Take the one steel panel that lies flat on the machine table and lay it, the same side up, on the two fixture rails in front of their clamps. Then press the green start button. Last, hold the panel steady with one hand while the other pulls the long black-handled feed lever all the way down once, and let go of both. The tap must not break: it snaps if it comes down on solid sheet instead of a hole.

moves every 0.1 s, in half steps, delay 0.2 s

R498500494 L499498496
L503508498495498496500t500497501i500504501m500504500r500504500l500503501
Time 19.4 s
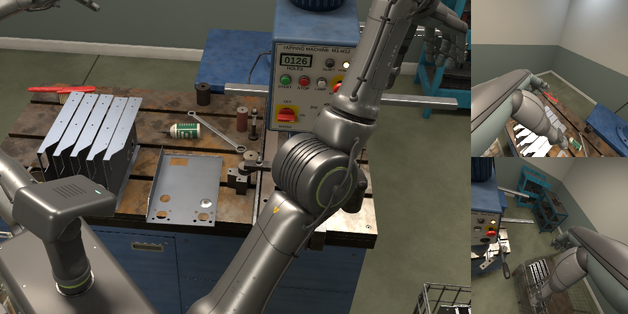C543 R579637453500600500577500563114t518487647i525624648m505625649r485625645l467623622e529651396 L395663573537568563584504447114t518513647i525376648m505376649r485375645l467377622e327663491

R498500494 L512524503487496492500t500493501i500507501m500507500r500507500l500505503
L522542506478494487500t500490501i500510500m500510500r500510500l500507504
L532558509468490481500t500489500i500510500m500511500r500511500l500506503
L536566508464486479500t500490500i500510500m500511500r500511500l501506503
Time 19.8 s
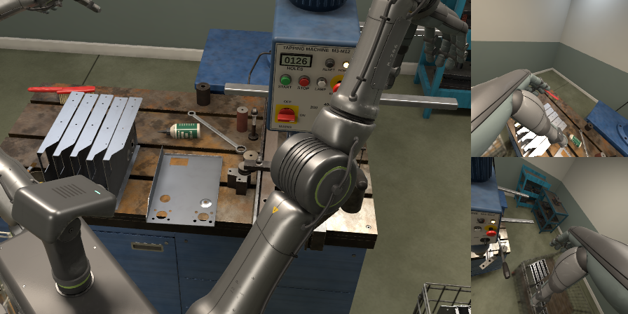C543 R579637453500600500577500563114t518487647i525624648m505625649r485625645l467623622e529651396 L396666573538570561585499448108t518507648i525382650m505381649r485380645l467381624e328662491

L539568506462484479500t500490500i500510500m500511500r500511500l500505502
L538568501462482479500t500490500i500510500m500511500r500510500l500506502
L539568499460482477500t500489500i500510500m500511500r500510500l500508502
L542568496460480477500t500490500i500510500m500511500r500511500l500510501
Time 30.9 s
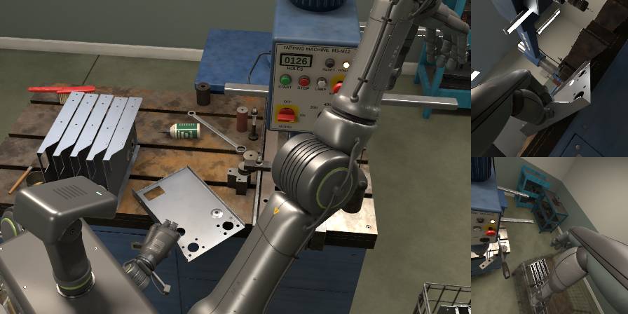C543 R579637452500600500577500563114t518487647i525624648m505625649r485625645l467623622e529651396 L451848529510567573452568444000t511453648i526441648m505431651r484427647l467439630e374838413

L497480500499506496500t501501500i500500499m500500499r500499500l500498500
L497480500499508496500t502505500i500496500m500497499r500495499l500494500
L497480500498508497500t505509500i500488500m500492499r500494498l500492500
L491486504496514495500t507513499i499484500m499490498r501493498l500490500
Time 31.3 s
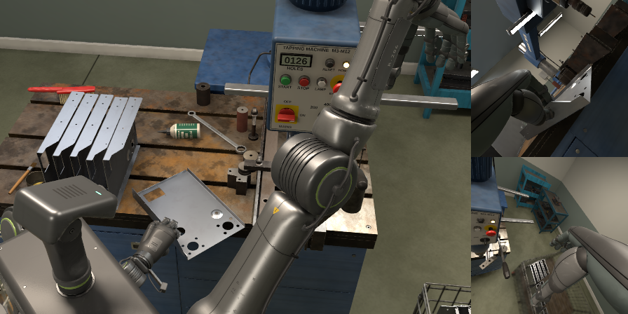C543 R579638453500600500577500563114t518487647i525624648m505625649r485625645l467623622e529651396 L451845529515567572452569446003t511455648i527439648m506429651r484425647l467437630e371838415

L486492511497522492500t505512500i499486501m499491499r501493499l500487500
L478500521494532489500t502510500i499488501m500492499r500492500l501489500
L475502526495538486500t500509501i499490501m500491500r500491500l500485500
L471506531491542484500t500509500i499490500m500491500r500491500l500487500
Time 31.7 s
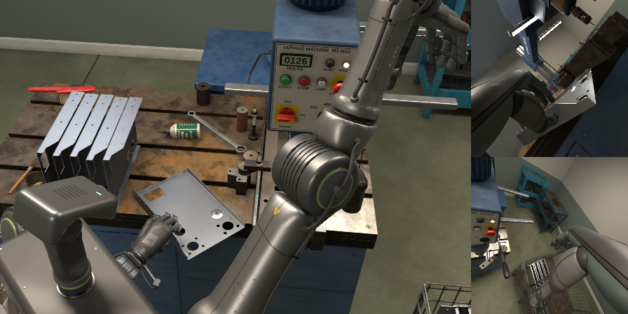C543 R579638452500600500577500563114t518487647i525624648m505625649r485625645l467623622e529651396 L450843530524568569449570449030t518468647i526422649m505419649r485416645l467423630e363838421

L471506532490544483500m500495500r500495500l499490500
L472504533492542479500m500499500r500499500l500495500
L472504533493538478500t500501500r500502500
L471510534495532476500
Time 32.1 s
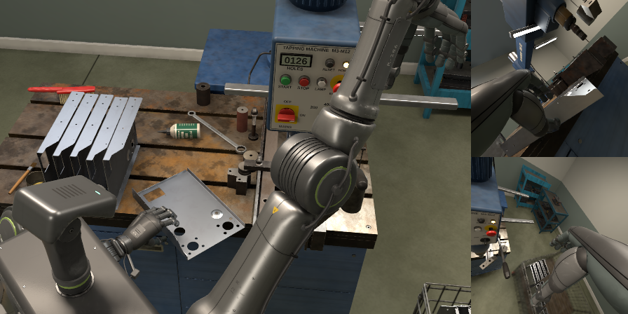C543 R579637453500600500577500563114t518487647i525624648m505625649r485625645l467623622e529651396 L447844535547568557444572459049t518478648i525411649m505409649r485407645l467408630e340832442

L470514537496526478500r500502500
L471522539498516484500
L477528540498508491500
L483532538501500494500
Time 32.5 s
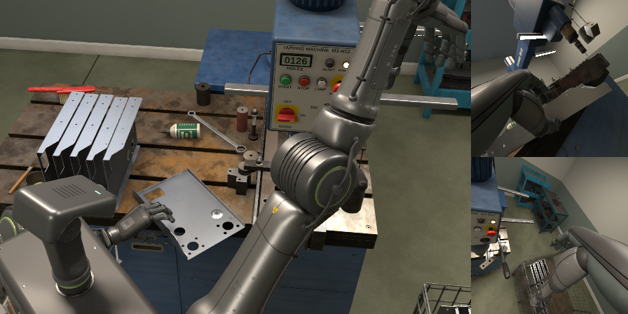C543 R579637453500600500577500563114t518487647i525624648m505625649r485625645l467623622e529651396 L443846541565562544448579467050t518478648i525411649m505410649r485409645l467407630e326822459

L492532536504494495500
L502530536510486490500
L511526534514482485500
L515520531512480483500
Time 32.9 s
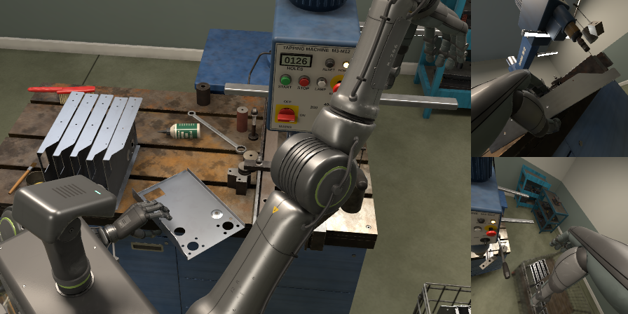C543 R579637453500600500577500563114t518487647i525624648m505625649r485625645l467623622e529651396 L440852548568558544451581468050t518478648i525411649m505410649r485410645l467407630e327821465

L514516525511482484500
L509508516
L503504508505494496500
hold
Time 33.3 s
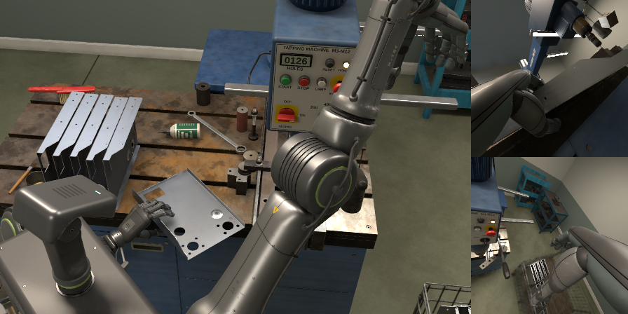C543 R579637453500600500577500563114t518487647i525624648m505625649r485625645l467623622e529651396 L442855554568548555463588469050t518478648i525411649m505410649r485410645l467407630e336827463

L500498497
hold
hold
hold
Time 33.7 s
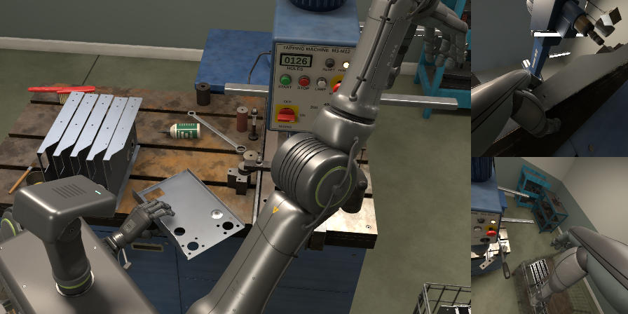C543 R579637453500600500577500563114t518487647i525624648m505625649r485625645l467623622e529651396 L443856555568547557464588470050t518478648i525411649m505410649r485410645l467407630e338829463

Lt500497500i500503500m500503500r500504500l500502500
Lt500496500i500505500m500505500r500506500l500504500
Lt500496500m500505500r500506500l500504500
Lt500496500i500505500m500505500r500506500l500504500
Lt500497500i500505500m500505500r500506500l500504500
Lt500497500i500505500m500505500r500506500l500504500
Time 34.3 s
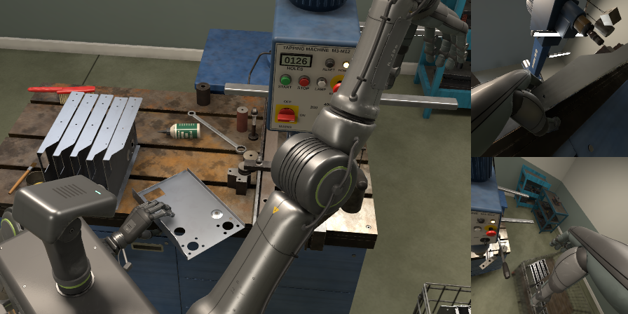C543 R579637453500600500577500563114t518487647i525624648m505625649r485625645l467623622e529651396 L443856555568547557464588470042t518475648i525415649m505415649r485415645l467411630e338829463

Lt500496500i500505500m500505500r500506500l500505500
Lt500496500i500505500m500505500r500506500l500505500
Lt500496500i500505500m500505500r500506500l500499500
Lt500496500i500505500m500505500r500506500l500498500
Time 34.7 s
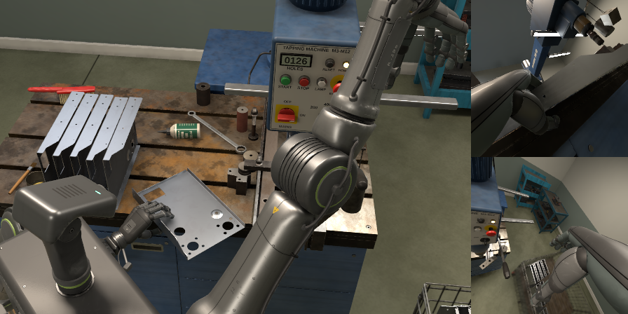C543 R579637453500600500577500563114t518487647i525624648m505625649r485625645l467623622e529651396 L443856555568547557464588470033t518471648i525421649m505421649r485422645l467415630e338829463

Lt500496500i500505500m500505500r500506500
Lt500496500i501500500m500505500r500506500
Lt500496500i500499500m500505500r500506499
Lt500496500m500505500r500506499
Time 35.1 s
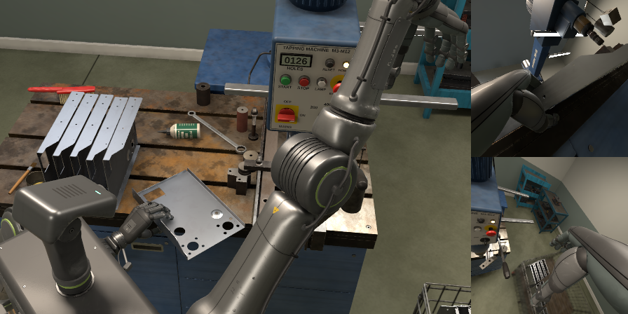C543 R579637453500600500577500563114t518487647i525624648m505625649r485625645l467623622e529651396 L443856555568547557464588470022t518466648i525427649m505427649r485430645l467415630e338829463

Lt500496500m500505500r500505500
Lt500496500m500505500r500499500
Lt499496500m500500499r500499500
Lt499496500m500499499
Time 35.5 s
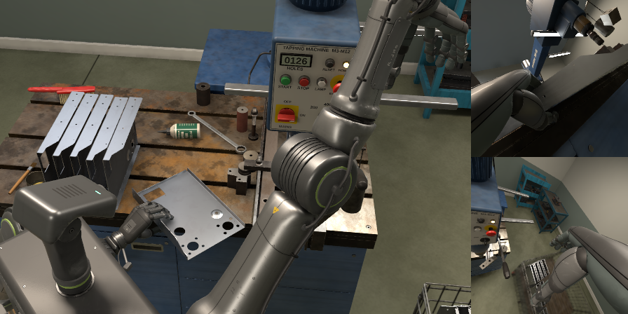C543 R579637453500600500577500563114t518487647i525624648m505625649r485625645l467623622e529651396 L443856555568547557464588470015t518462648i525425649m505433649r485436645l467415630e338829463

Lt500496499i500503499m500503499r500501500
Lt502485494i500510497m500508497r500503499l500501500
Lt503473489i500516495m500512496r501505498l500502500
Lt504471487i499515495m501513494r501506497
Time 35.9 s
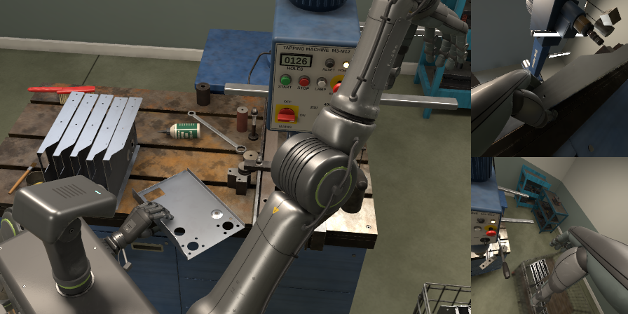C543 R579637453500600500577500563114t518487647i525624648m505625649r485625645l467623622e529651396 L443856555568547557464588470011t518458648i525426649m505432649r485435645l467415630e338829463

L498494497500498497500t503474489i499509497r501506497l501502500
L496484495504498495500m501513494l501502500
L497470492506498491500i500506498r501504498
L497452490509500486500l500502500
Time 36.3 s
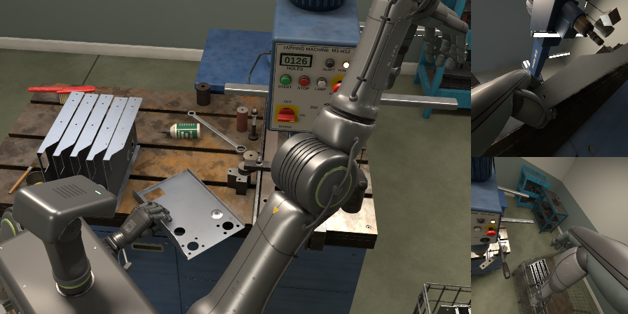C543 R579637453500600500577500563114t518487647i525624648m505625649r485625645l467623622e529651396 L443855555568546557464589471001t519453646i524435646m505434649r485437644l467417630e338829463

L499440488514498482500t503472488m501509495r500501500
L499436486516498481500m500505498r500499501
L499428486517498480500m500499501
L501414484516498481500t504467486m500496502r500501500l500502500
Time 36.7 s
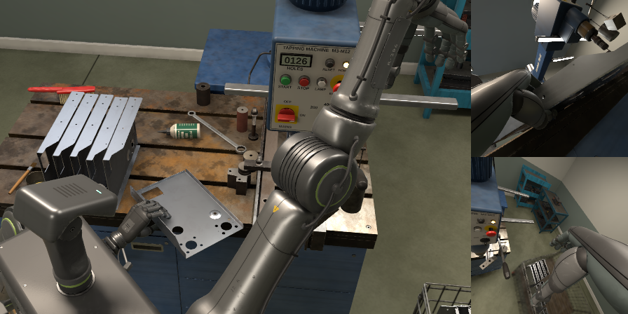C543 R579637453500600499577500563114t518487647i525624648m505625649r485625645l467623622e529651396 L442850554570540560469592474002t518458647i524435646m505443645r486440643l467418630e337829462

L501402484514496485500
L502392483i500505499m500502499l500501500
L505388484507494492500
L511386482505494494500
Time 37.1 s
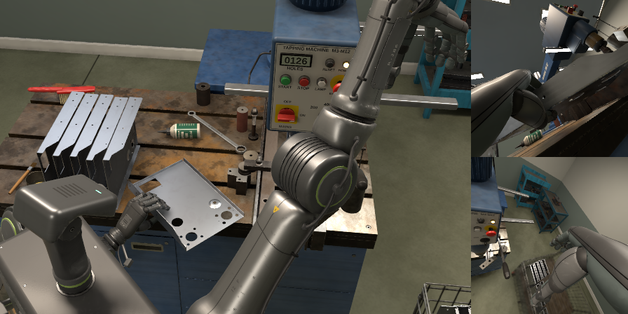C543 R579637453500600500577500563114t518487647i525624648m505625649r485625645l467623622e529651396 L443835552571529564478596481004t518459647i525434646m505440647r486439643l467419630e334827461

L531398482504492495500
L560426480504492495500
L590460480504490495500
L608490484505490496500
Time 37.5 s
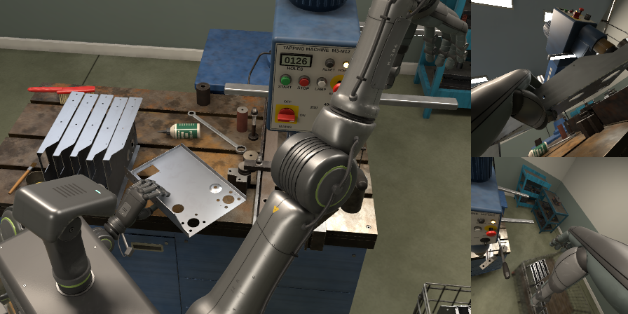C543 R579637453500600500577500563114t518487647i525624648m505625649r485625645l467623622e529651396 L444820550570528566479596481003t518459647i525433647m505443646r486439643l467419630e332825463

L609504486505490496500
L593508488505492496500
L569504489504494495500
Lt505466486
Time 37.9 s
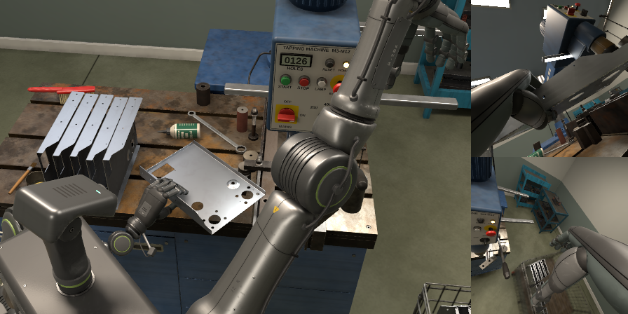C543 R579638453500600500577500563114t518487647i525624648m505625649r485625645l467623622e529651396 L461817548565528570481596480003t518459647i525433647m505443645r486439643l467419630e351836457

L511492494
hold
hold
L500488497505500496500
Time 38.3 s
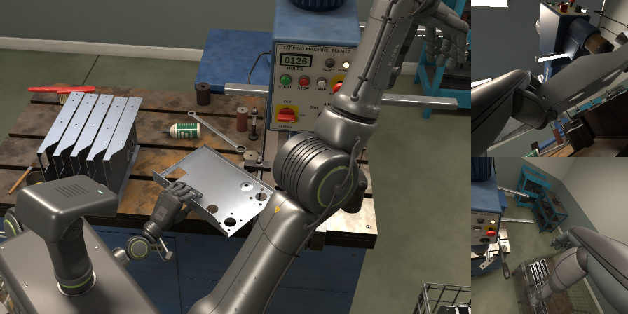C543 R579637453500600500577500563114t518487647i525624648m505625649r485625645l467623622e529651396 L470819547564528572482596479003t518459647i525433647m505443645r486439643l467419630e363839453

hold
L500488497506500495500i500505499m500501499r499500500
hold
L498488497505500494500
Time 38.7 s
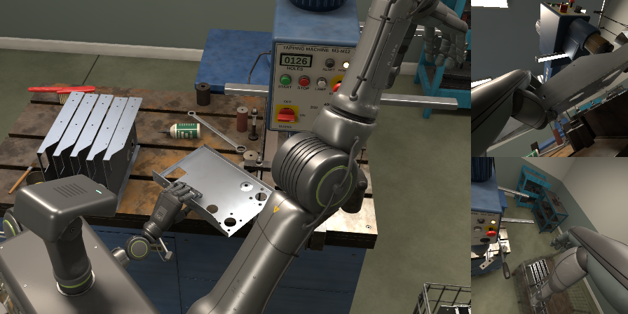C543 R579637453500600500577500563114t518487647i525624648m505625649r485625645l467623622e529651396 L470819547564528572482596480003t518459647i525433647m505443645r486439643l467419630e363839454

hold
hold
hold
L513496490503498498500
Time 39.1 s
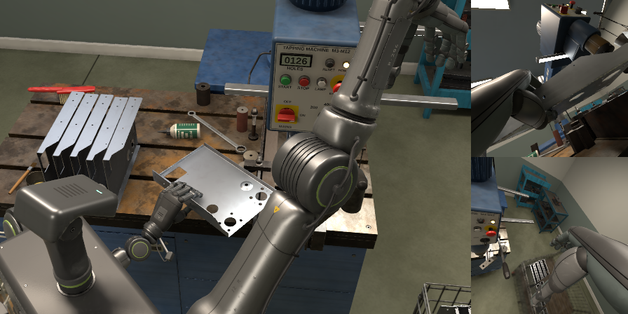C543 R579637453500600500577500563114t518487647i525624648m505625649r485625645l467623622e529651396 L470819547564526572483597480003t518459647i525432648m505444645r485438644l467419630e363839454

L531504485502498499500
L550512477500498500500
L564518472498498501500
L571514462498500501500
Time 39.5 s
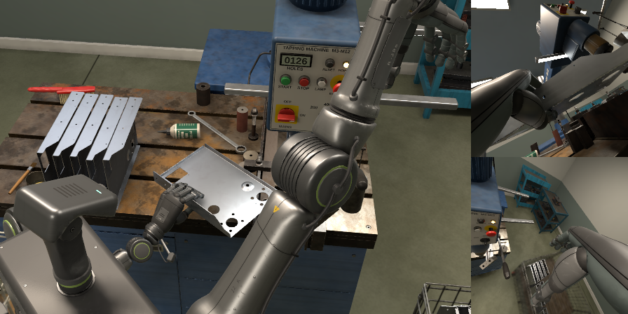C543 R579637453500600500577500563114t518487647i525624648m505625649r485625645l467623622e529651396 L472820547564527572482596480003t518459647i525432648m505444645r485438644l467419630e365840452

L573510451
L569502441502504499500
L563494438502506496500
L560490440502508496500
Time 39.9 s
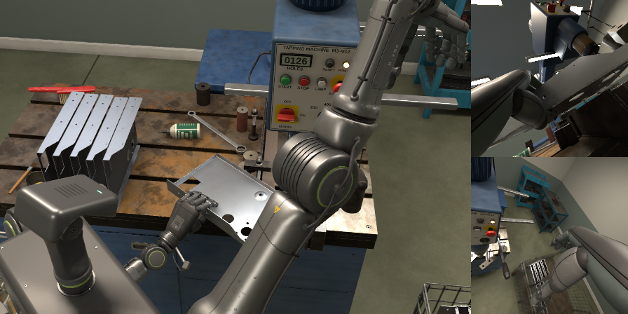C543 R579638453500600499577500563114t518487647i525624648m505625649r485625645l467623622e529651396 L484825541562530572480595477003t518459647i525432648m505444645r485438644l467419630e379843444

L562490446502510496500
L566490458503510498500r501500501
L570492473505512496500
L568494487504512495500
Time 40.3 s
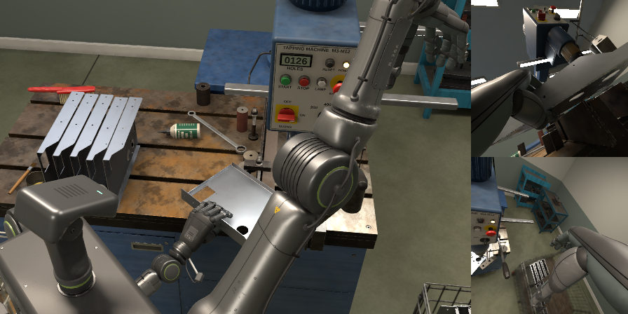C543 R579637453500600500577500563114t518487647i525624648m505625649r485625645l467623622e529651396 L496826530564531570479595477003t519459647i525432648m505444645r485438644l467419630e390842433

L562496496504510495500
L544500499504508495500
L524502499
L506502498
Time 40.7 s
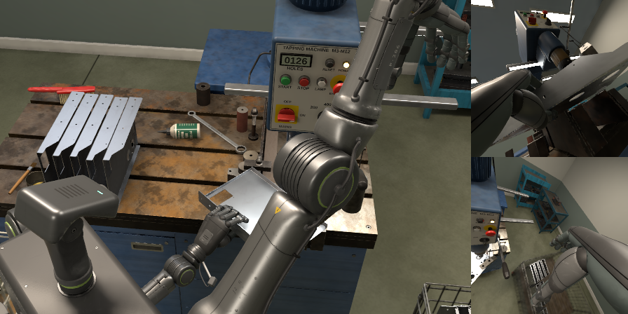C543 R579638453500600500577500563114t518487647i525624648m505625649r485625645l467623622e529651396 L508826527568531566477595479003t519459647i525432648m505444645r486437645l467419630e399842434

hold
Lt504466485i499505498r500500499
hold
hold
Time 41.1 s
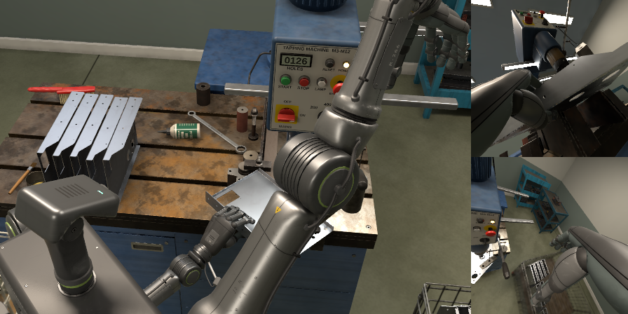C543 R579637453500600500577500563114t518487647i525624648m505625649r485625645l467623622e529651396 L512828527570531565477595479003t519459647i525432648m505444645r486437645l467419630e401842436

Li500505499r500502499
L498496497498500501500t502482495i500502500r500501500
L498496497497500502500t500501500i500501500r500500501l500501500
L498496497494500505500i500500499m500499500r500499500l500499500
